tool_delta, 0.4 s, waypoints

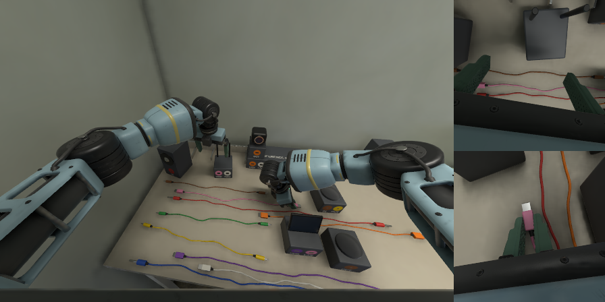R 274 574 339, 57 82 -10, -16 0 -99, 14. L -60 422 499, 5 99 14, 96 -1 -30, 110. Base. Head 0 40. Camera 590, 0 64 76, 100 0 0

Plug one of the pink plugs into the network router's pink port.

R496500458500500500486 L500500500 B500500500
